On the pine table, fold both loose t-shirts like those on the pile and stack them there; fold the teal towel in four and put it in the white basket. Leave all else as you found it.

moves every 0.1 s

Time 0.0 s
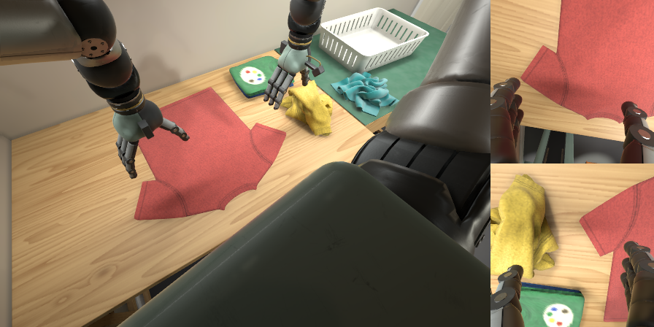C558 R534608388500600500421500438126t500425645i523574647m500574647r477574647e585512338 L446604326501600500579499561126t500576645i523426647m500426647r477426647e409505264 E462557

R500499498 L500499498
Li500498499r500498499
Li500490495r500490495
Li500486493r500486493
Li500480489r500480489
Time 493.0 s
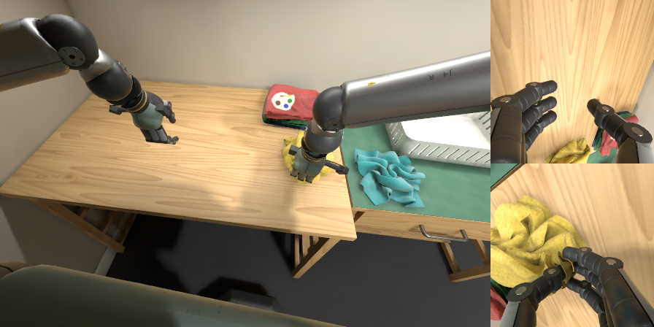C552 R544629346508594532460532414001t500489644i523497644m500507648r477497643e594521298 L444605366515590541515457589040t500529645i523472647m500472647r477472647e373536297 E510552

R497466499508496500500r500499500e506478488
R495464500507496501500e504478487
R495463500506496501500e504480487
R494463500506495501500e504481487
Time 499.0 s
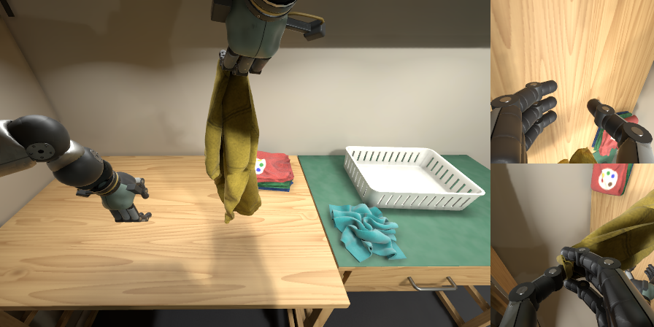C537 R495516353473556578501582442000t500490644i523495644m500508648r477494644e583482268 L426611354510590542502457590040t500529645i523472647m500472647r477472647e365542276 E502536

hold
hold
hold
hold
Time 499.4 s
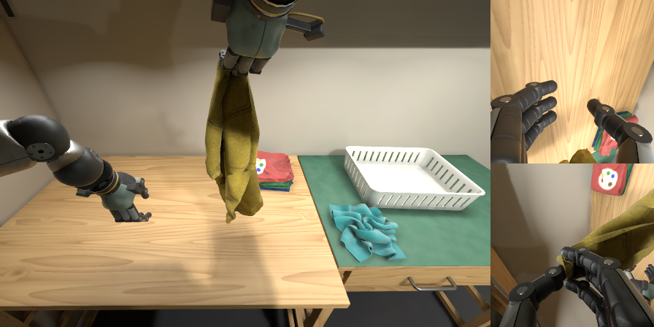C537 R495516353473556578501582442000t500490644i523495644m500508648r477494644e583482268 L426611354510590542502457590040t500529645i523472647m500472647r477472647e365542276 E502536

hold
hold
hold
hold
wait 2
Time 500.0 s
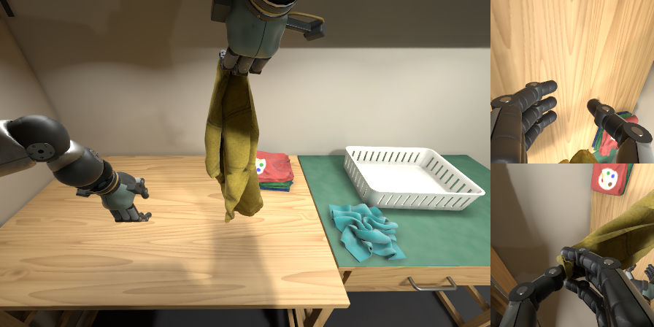C537 R495516353473556578501581442000t500490644i523495644m500508648r477494644e583482268 L426611354510590542502457590040t500529645i523472647m500472647r477472647e365542276 E502536

hold
hold
hold
hold
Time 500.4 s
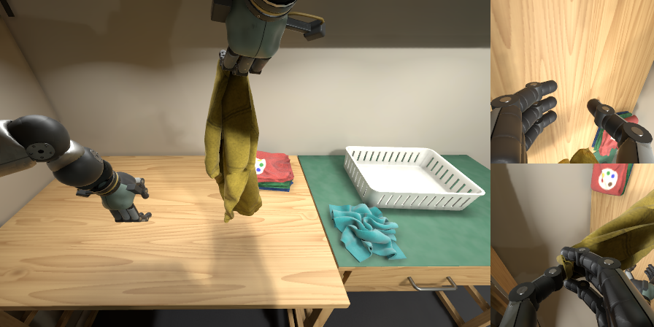C537 R495516353473556578501582442000t500490644i523495644m500508648r477494644e583482268 L426611354510590542502457590040t500529645i523472647m500472647r477472647e365542276 E502536

hold
hold
hold
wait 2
L505499501499502495500
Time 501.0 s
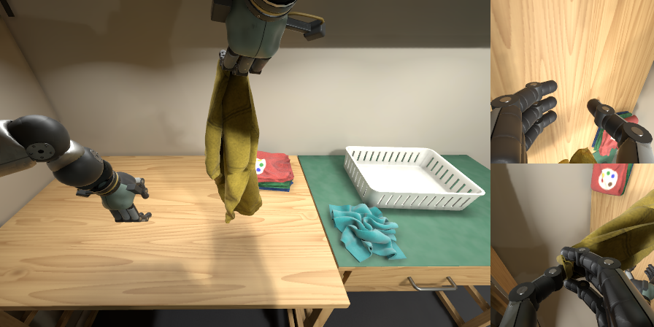C537 R495516353473556578501581442000t500490644i523495644m500508648r477494644e583482268 L426611354510590542502457590040t500529645i523472647m500472647r477472647e365542276 E502536

L509500503497503490500t500501500r500499500
L509501504497503489500
L510501505497504488500
L512501505497504487500
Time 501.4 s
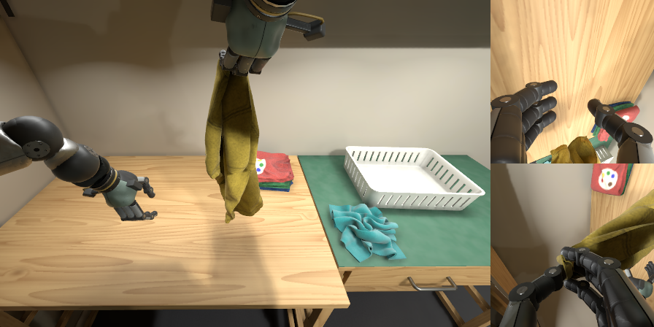C537 R495516353473556578501582442000t500490644i523495644m500508648r477494644e583482268 L431612356526589537500462592040t500530645i523472647m500472647r477472647e364544274 E502536

L513501505497504486500t500501500i500499500m500499500
L513501505497505485500
L513501506497505485500
L514502507496505484500t500501500r500499500
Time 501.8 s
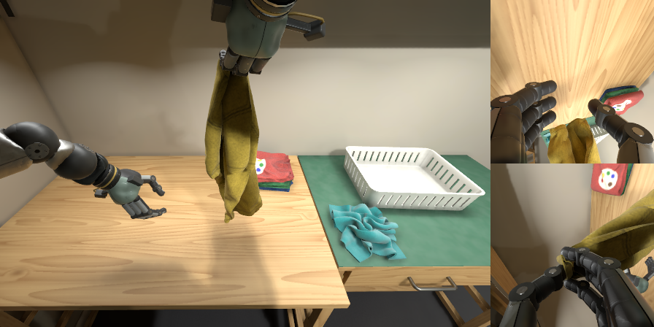C537 R495516353473556578501582442000t500490644i523495644m500508648r477494644e583482268 L436612358545584531499466594041t500530645i523471647m500471647r477472647e363548274 E502536

L515502507496505483500
L515502507497505484500i500499500m500499500
L515502507497505484500
L514502506496505484500t500501500r500499500e506507511
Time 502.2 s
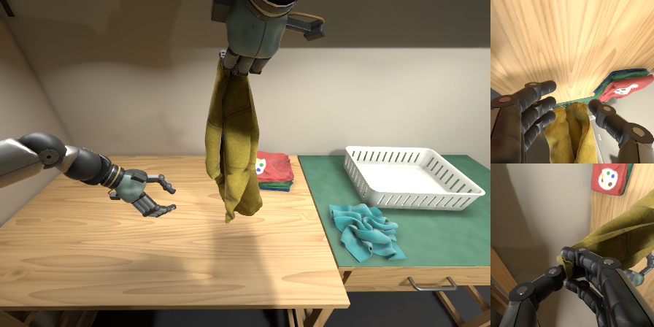C537 R495516353473556578501581442000t500490644i523495644m500508648r477494644e583482268 L443613362568570521499473596043t500531645i523471647m500471647r477471647e365551277 E502536

L514502506496505484500e506508513
L513501506497504485500i500499500m500499500e508511511
L513502505497504486500e507512513
L512502505497504486500
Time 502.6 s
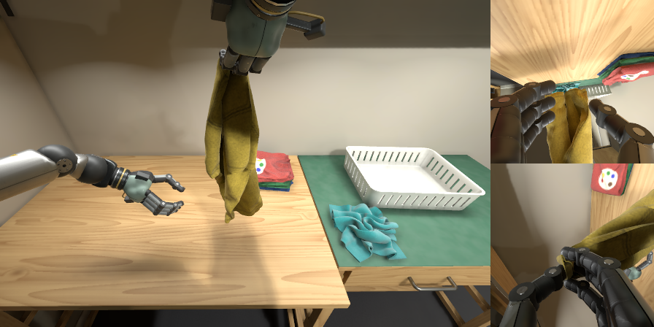C537 R495515353473556578501582442000t500490644i523495644m500508648r477494644e583482268 L448614364582556512500478598044t500531645i523470647m500470647r477470647e367555282 E502536

L512502505497503487500t500501500r500499500
L511502505498503488500
L510501504498503490500
L507500501499502494500
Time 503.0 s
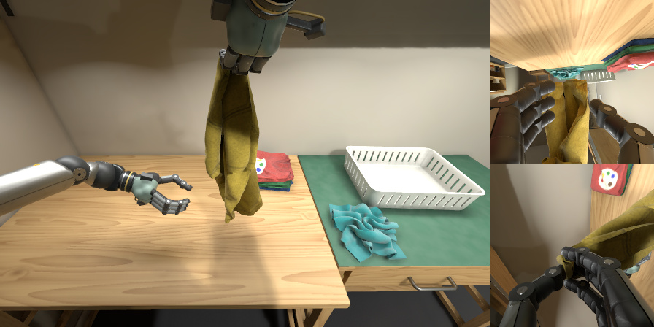C537 R495515353473556578501581442000t500490644i523495644m500508648r477494644e583482268 L454615367592539504503483598045t500532645i523470647m500470647r477469647e371561286 E502536

hold
hold
hold
hold
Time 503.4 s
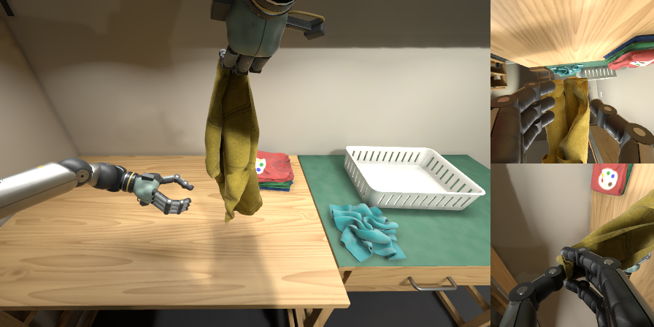C537 R495515353473556578501582442000t500490644i523495644m500508648r477494644e583482268 L454615367593537504503483598045t500532645i523470647m500470647r477469647e371562286 E502536

hold
hold
hold
L501499499
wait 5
R503500499500496500500
R504500501500492500500
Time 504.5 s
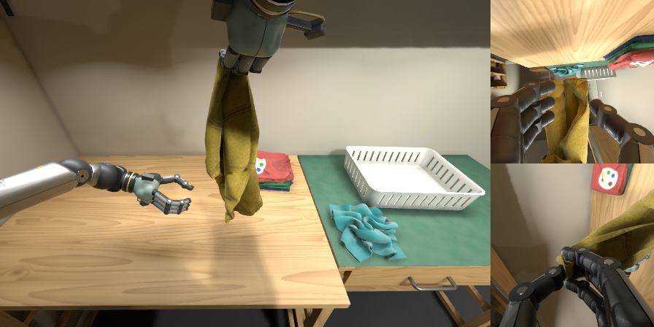C537 R496516353472556578502581442000t500490644i523495644m500508648r477494644e585482268 L454615367593537504503483598045t500532645i523470647m500470647r477469647e372562287 E502536

R506500502500490501500
R506500501500490501500e520510503
R505500501501489500500
R504500501501489500500
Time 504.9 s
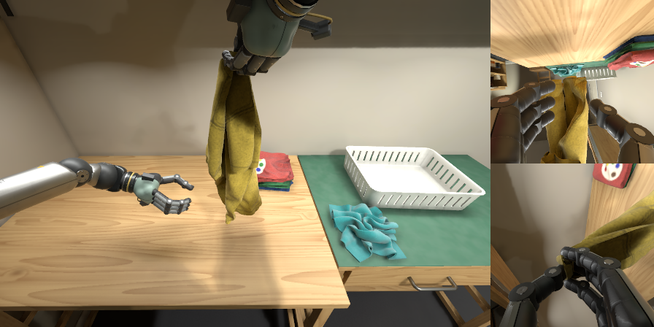C537 R497516354460556573511582443000t500490644i523495644m500508648r477494644e593487269 L454615367593537504503483598045t500532645i523470647m500470647r477469647e371562286 E502536

R505500502500489500500
R506500502500488500500
R506500502500487501500
R506500503500487501500
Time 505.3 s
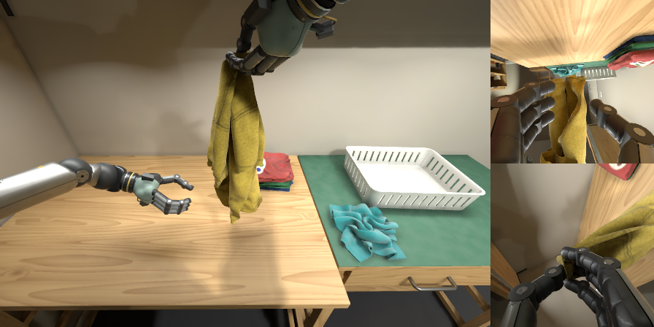C537 R498516355449556566520582446000t500490644i523495644m500508648r477494644e600493272 L454615367593537504503483598045t500532645i523470647m500470647r477469647e371562286 E502536

R506500503500487500500
R506500503500486500500
R506500503500486500500
R507500503500485501500
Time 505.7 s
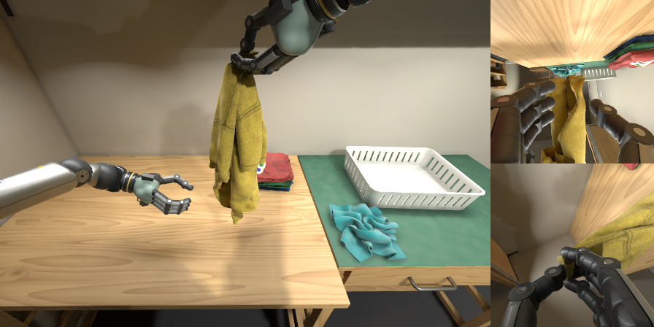C537 R501517357436556552531582452000t500490644i523495644m500508648r477494644e605498274 L454615367593537504503483598045t500532645i523470647m500470647r477469647e371562286 E502536

R506500503500485501500
R506500503500486500500
R506500503500486500500e499505507
R505500503500485500500
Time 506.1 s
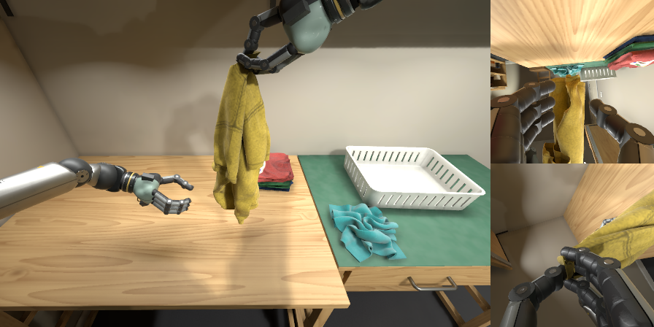C537 R503517359425556537541582460000t500490644i523495644m500508648r477494644e607502277 L454615367593537504503483598045t500532645i523470647m500470647r477469647e371562286 E502536

R505500503500485500500
R505501503500486500500
R506500503500487501500
R505500503500487501500
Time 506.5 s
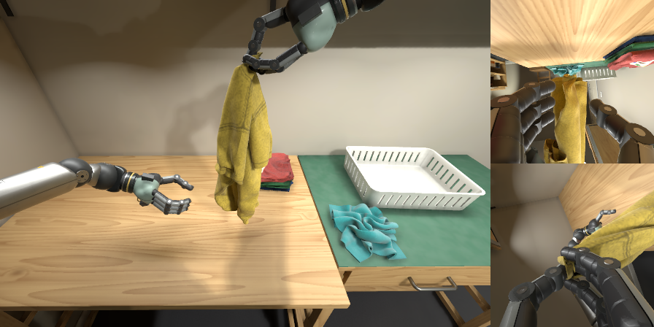C537 R504518360420556522548582468000t500490644i523495644m500508648r477494644e605504281 L454615367593537504503483598045t500532645i523470647m500470647r477469647e371562286 E502536

R504500503500487500500
R504500503500488500500
R504500502500489500500
R505500502500490500500
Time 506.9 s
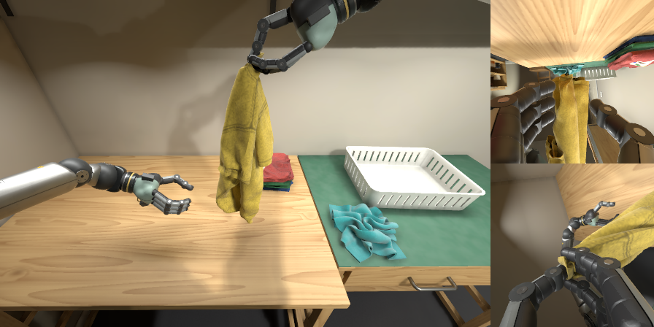C537 R506518362417556504554582479000t500491644i523495644m500508649r477494644e600504285 L454615367593537504503483598045t500532645i523470647m500470647r477469647e371562286 E502536

R504500502500490500500
R504500502500490500500
R503500502500490500500
R503500501500491500500
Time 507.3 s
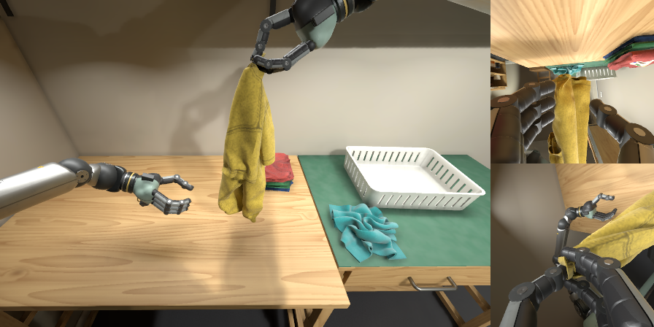C537 R507519363418556492557581487000t500491644i523495644m500509649r477494644e593504289 L454615367593537504503483598045t500532645i523470647m500470647r477469647e371562286 E502536

R502500500501494501500
R502499499
R502498498500500500500
hold
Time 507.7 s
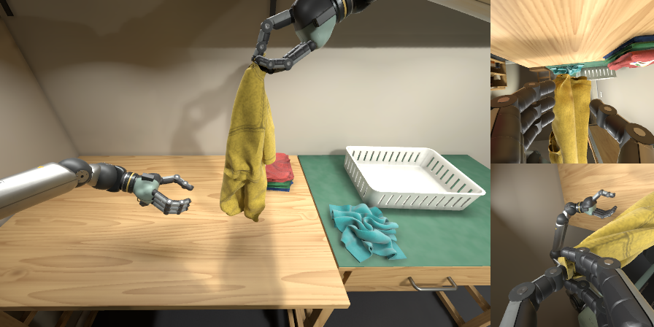C537 R508519363418556488557582491000t500491644i523495644m500509649r477494644e591504290 L454615367593537504503483598045t500532645i523470647m500470647r477469647e371562286 E502536

hold
hold
hold
hold
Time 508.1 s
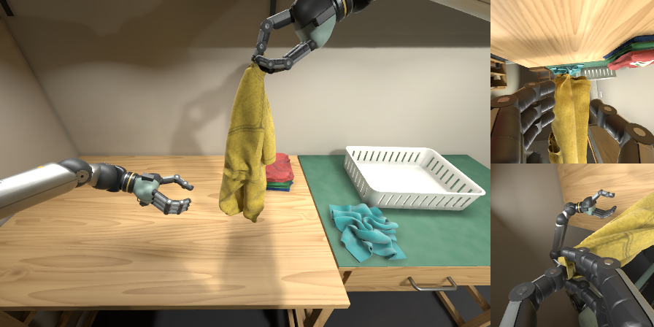C537 R508519364418556488557582490000t500491644i523495644m500509649r477494644e591504290 L454615367593537504503483598045t500532645i523470647m500470647r477469647e371562286 E502536

hold
hold
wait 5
L502499499
L508500497498500499500
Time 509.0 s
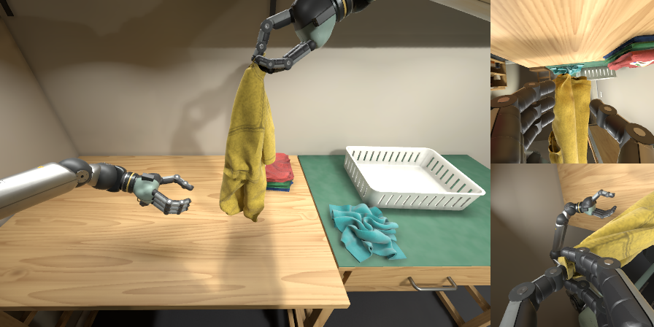C537 R508519364418556488557582490000t500491644i523495644m500509649r477494644e591504290 L454615367593537504503483598045t500532645i523470647m500470647r477469647e371562286 E502536

L514501494497500499500
L518501492497500499500
L519501492497500499500
L521502492496500499500
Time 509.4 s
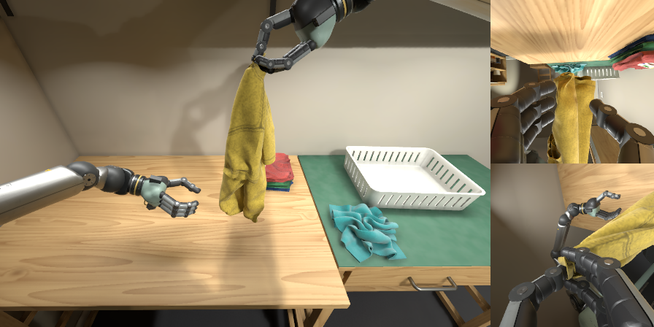C537 R508519364418556488557582490000t500491644i523495644m500509649r477494644e591504290 L460616365593536502502487599045t500532645i523470647m500470647r477469647e372564287 E502536

L522503493496500499500
L522503494496500499500
L524505495497500499500
L524505498
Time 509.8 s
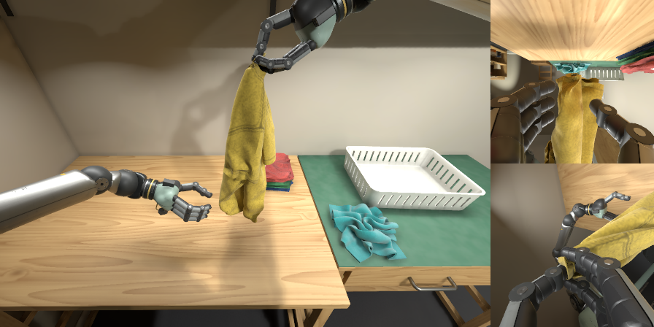C537 R508519364418556488557582490000t500491644i523495644m500509649r477494644e591504290 L469618362594534500503493600045t500532645i523470647m500470647r477469647e374567289 E502536

L523505499
L521505499
L519505499
L518505498
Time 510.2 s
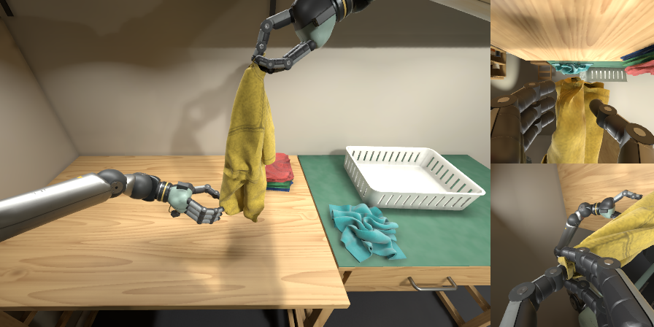C537 R508519364418556488557582490000t500491644i523495644m500509649r477494644e591504290 L480621362594534500503493600045t500532645i523470647m500470647r477469647e378570293 E502536

L516505499
L510502499
hold
hold
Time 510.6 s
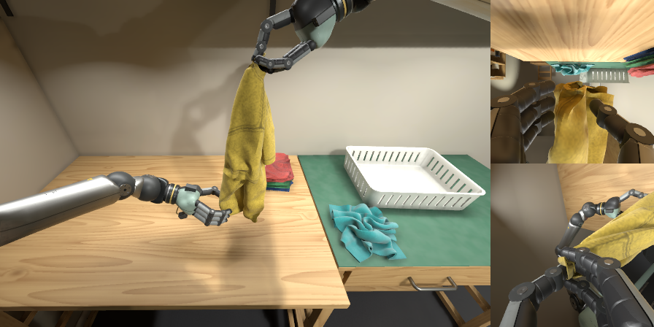C537 R508519363418556488557582490000t500491644i523495644m500509649r477494644e591504290 L484622362594534500502493600045t500532645i523470647m500470647r477469647e380571294 E502536

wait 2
L501499499t500498500i500502500m500502500r500502500
L502499498t500496499i500502499m500503499r500503499
L503499498t500498500i500502500m500502500r500502500
L503499498t500495500i500505500m500505500r500505500
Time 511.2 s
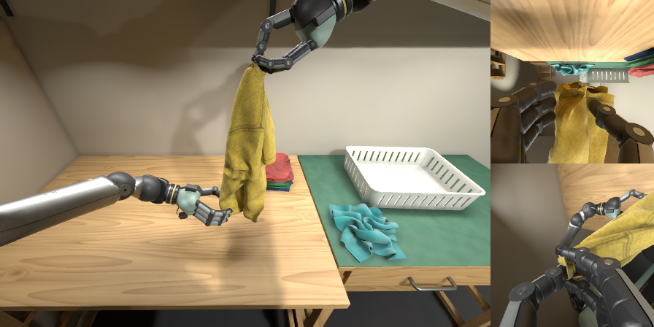C537 R508519364418556488557582490000t500491644i523495644m500509649r477494644e591504290 L484622362594534500502493600041t500530645i523471646m500471647r477471647e380571294 E502536

L503499498t500495500m500505500r500505500
L503499498t500499500i500501500m500501500r500501500
Lt500495498i500502499m500503499r500503499
Lt500498500i500502500m500502500r500502500
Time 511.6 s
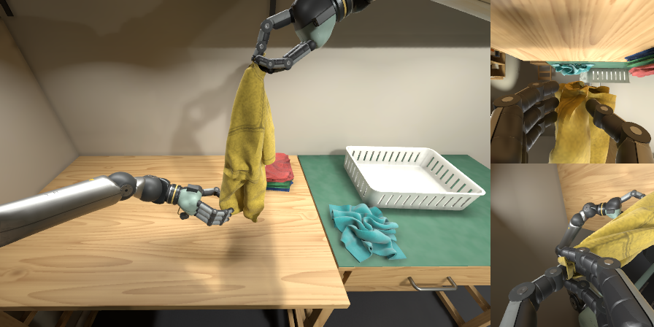C537 R508519364418556488557582490000t500491644i523495644m500509649r477494644e591504290 L486622361594534500502493600033t500526644i523475646m500476646r477475646e380571294 E502536

Lt500497500i500502500
Lt500494499i500503500m500503500r500503500
Lt500489497i500506499m500506499r500506499
Lt500487496i500507498m500507498r500507498
Li500507498m500507498r500507498
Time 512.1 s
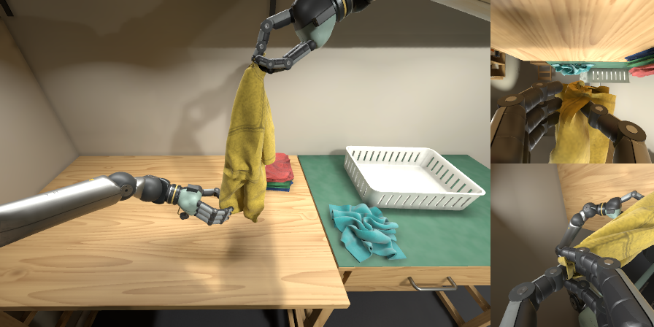C537 R508519364418556488557582490000t500491644i523495644m500509649r477494644e591504290 L486622361594534500502493600021t500519643i523479646m500480646r477480646e380571294 E502536

Lt500492498i500506499m500505499r500505499
Lm500504500r500504500
Lt500496499i500503500m500503500r500503500
Lt500497500i500503500m500503500r500504500
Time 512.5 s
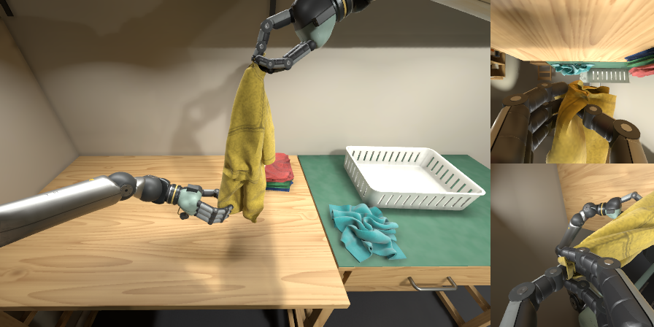C537 R508519364418556488557582490000t500491644i523495644m500509649r477494644e591504290 L486622361594534500502493600005t500509641i523486645m500486645r477486645e380571294 E502536

Lt500497500i500503500m500503500
Lt500497500i500503500m500503500r500503500
Lt500497500i500503500m500503500r500503500
Lt500497499i500503499m500504499r500503499
Lt500496499i500503499r500503499
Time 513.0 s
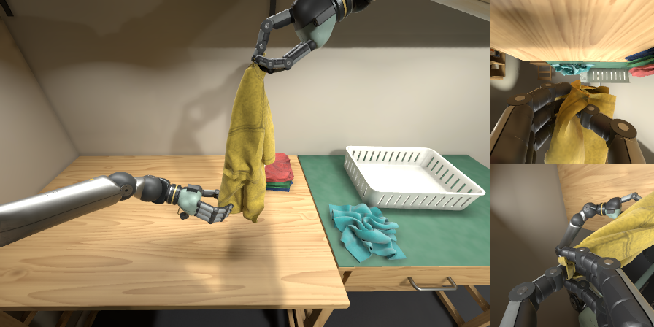C537 R508519364418556488557582490000t500491644i523495644m500509649r477494644e591504290 L485622361594534500502493600000t500507641i523490645m500489645r477490645e380571294 E502536

Li500503500m500505499
Lr500502500
Lt500496499
Li500502500m500506498r500502500
Lt500496499
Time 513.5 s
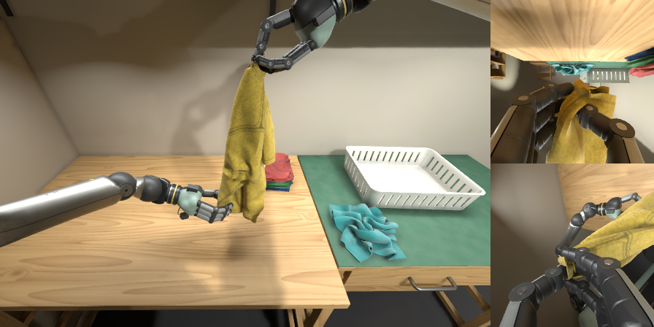C537 R508519364418556488557582490000t500491644i523495644m500509649r477494644e591504290 L486622361594534500502493600000t500505641i523493645m500489646r477493644e380571294 E502536

Lt500496499r500502500
Li500501500m500507498
Lt500495498i500501500
Li500502500m500508498r500501500
Lt500495498r500501500
hold
Lm500509497r500501500
Lt500494498r500501500
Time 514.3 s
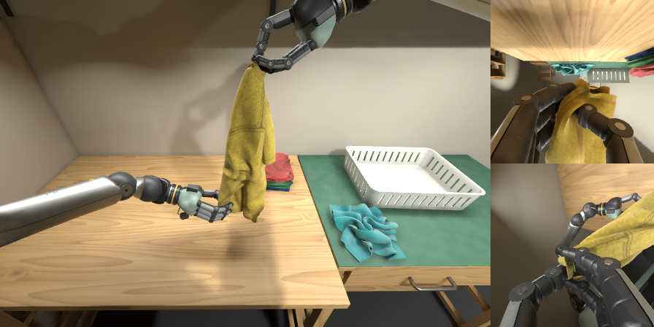C537 R508519364418556488557582490000t500491644i523495644m500509649r477494644e591504290 L486622361594534500502493600000t500505642i523496645m500488647r477496644e380571294 E502536

R500501499 L499498498
R499511502500504499500 L494492496497498502500i500501500r500501500
R498521506501507498500 L488486494494496504500t500494497i500502499
R499525508501509498500 L485482493492495505500m500510496r500502499
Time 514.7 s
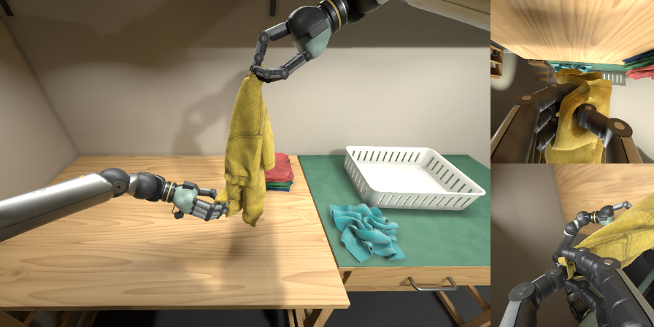C537 R507525366418557494558581487000t500491644i523495644m500509649r477494644e593505290 L482619360593537502498499600000t500504642i523496644m500488647r477496644e377569292 E502536

R499527509501510498500 L484481493492494506500
R498529510501511497500 L483480493491494506500t500494497i500501500r500501500
R497530511501511497500 L482480492490494506500e490482492
R496531511501512497500 L482479492490494506500
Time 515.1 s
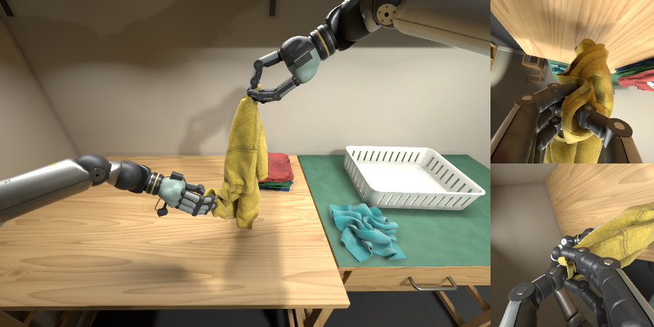C537 R505538372421561507558578478000t500491644i523495644m500509649r477494644e596508290 L474610357589546504488513598000t500504642i523497644m500488647r477497644e372562287 E502536

R496533511501512497500 L482477492490493506500
R496535511500512497500 L482475491490492506500
R495536510498512496500 L483474491490490505500
R492536509496511496500 L484474491490489504500
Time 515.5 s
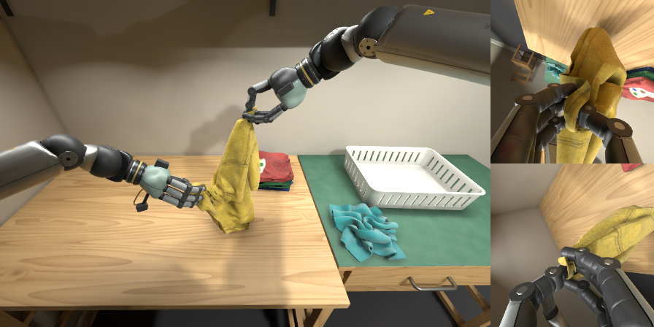C537 R503554377427565520557575466000t500491644i523495644m500509649r477494644e597512293 L466600354584554509473526593000t500504642i523497644m500488647r477497644e367556281 E502536

R489536509496511497500 L485473491491488503500
R487537508496511497500 L486473492491488503500
R485536507495511496500 L487473491491488503500
R484534507495510496500 L488474491492488503500
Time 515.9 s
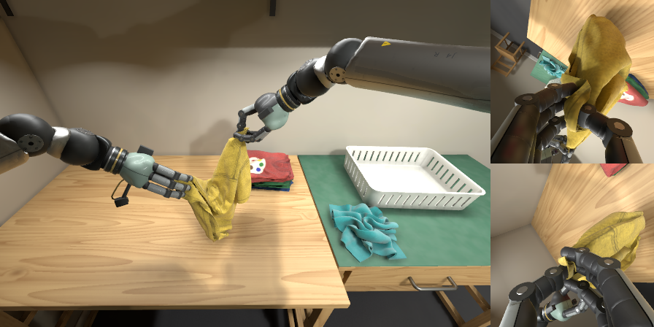C537 R498569381433570525555569453000t500491644i523495644m500509649r477494644e592516298 L460590351579559515458536583000t500504642i523497644m500488647r477497644e363552274 E502536

R483533507496510497500 L488475492492489503500
R485530506496509497500 L489476493492490503500
R485530505496509497500e477507512 L490476493492490503500
R486528505497509497500 L491478492493490503500
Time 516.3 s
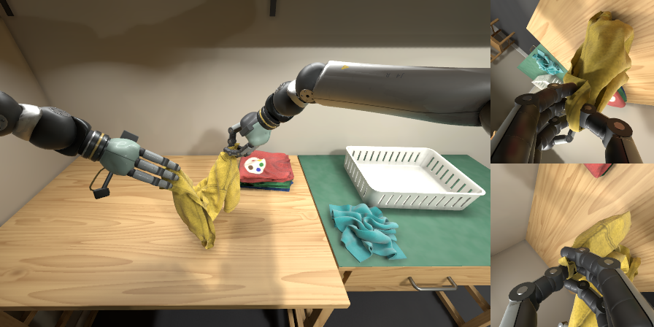C537 R491583385440575529551563441000t500491644i523495644m500509649r477494644e583520304 L454580348574564521443543570000t500504642i523497644m500488647r477497644e361549270 E502536

R487526505497508497500 L491479492493491503500
R489524504497507498500 L492480493494491502500
R490522504497507498500 L493482495495492502500
R495514502 L496488496496496502500
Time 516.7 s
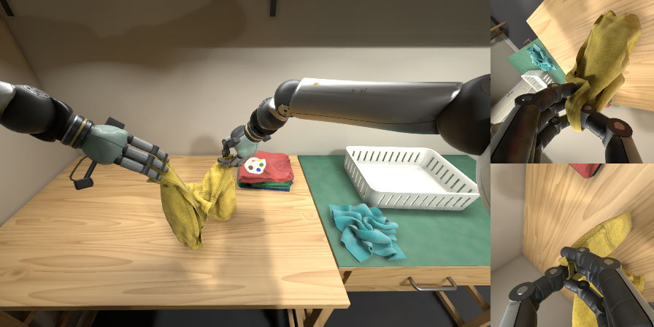C537 R485595387447579531546558432000t500491643i523495644m500509649r477494644e575524308 L450572346568569524433547557000t500504642i523497644m500488647r477497644e361546269 E502536

hold
L502499499500500500500
hold
hold
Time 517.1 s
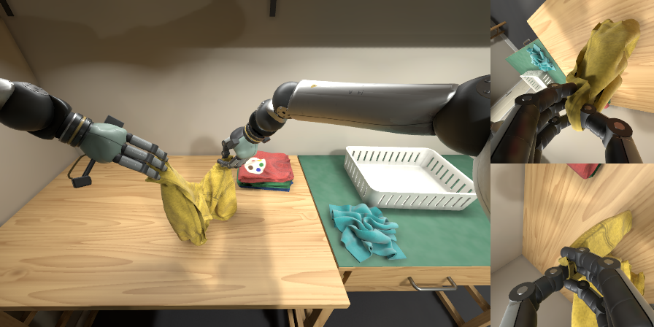C537 R485596388447579532545558432000t500491643i523495644m500509649r477494644e574525308 L450571346568570524432547556000t500504642i523497644m500488647r477497644e361545269 E502536

R500498499500501500500
hold
R501499499
hold
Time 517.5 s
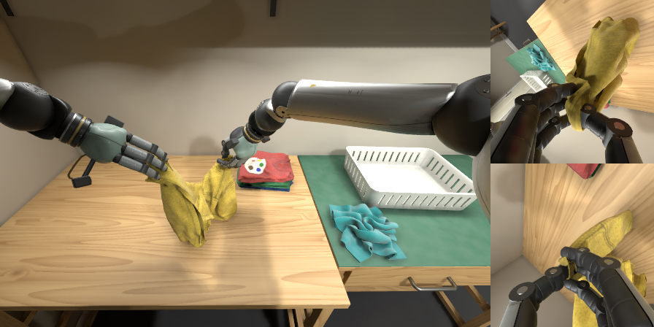C537 R485596388448579532545557432000t500491643i523495644m500509649r477494644e574525308 L450571346568570524432547556000t500504642i523497644m500488647r477497644e361545269 E502536

hold
hold
hold
hold
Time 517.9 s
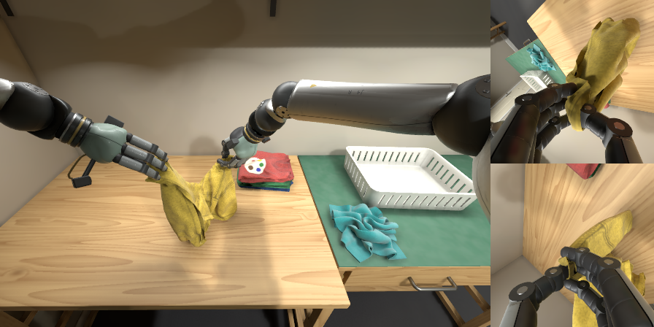C537 R485596388448579532545557432000t500491643i523495644m500509649r477494644e574525308 L450571346568570524432547556000t500504642i523497644m500488647r477497644e361545269 E502536

hold
hold
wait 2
R496508494500501500500 L501489499498495500500
R491518489499503499500 L501478500496490499500
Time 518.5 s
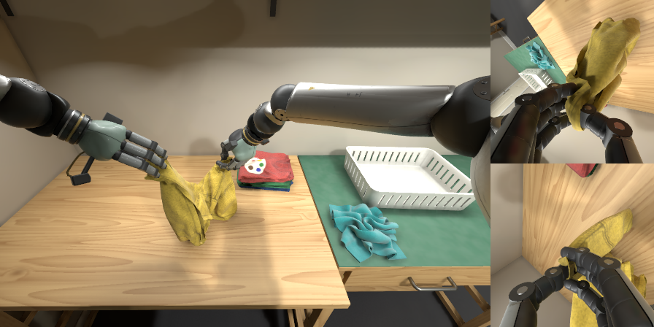C537 R483599386448579532544557431000t500491643i523495644m500509649r477494644e574525309 L450568346567570526429549551000t500504642i523497644m500488647r477497644e362545269 E502536

R488525487498504499500 L501472500496487499500e503489503
R488527486498505499500 L501471500495486499500e504486504
R487529485498506499500 L501468501494485499500
R486530484498506498500 L502467501494485498500
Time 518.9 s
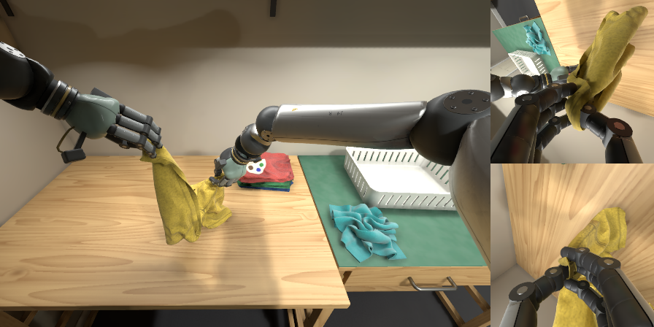C537 R478610382452581533540554426000t500491643i523495644m500509649r477494644e570530311 L450557347562571533422553534000t500504642i523497644m500488647r477497644e363539271 E502536

R486530485498505498500 L502468501494485498500e508480506
R487529485498505499500 L501468501495485499500e508474502
R489524487498504499500 L501472500496487500500e508475501
R490520488499504499500 L502476500496489499500e508479502
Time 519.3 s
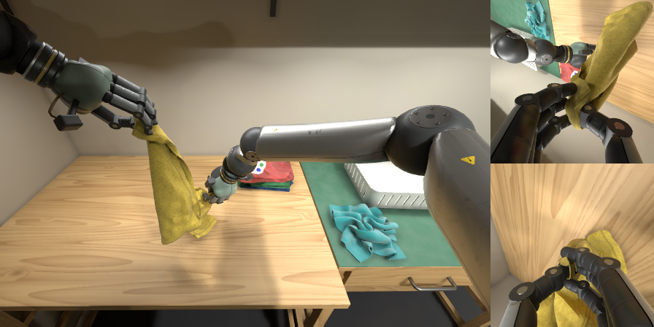C537 R471624375457584534536550421000t500491643i523495644m500509649r477494644e564536313 L450543348555573540418557510000t500504642i523497644m500488647r477497644e366529272 E502536

R494512493t500507497i500504501m500490496r500504501 L502485499497493499500e506487502
R499504497t500499500i500512502m500498497r500513502
Rt500495502i500517503m500503498r500517503 L501499499
Rt500494501m500504497r500515502
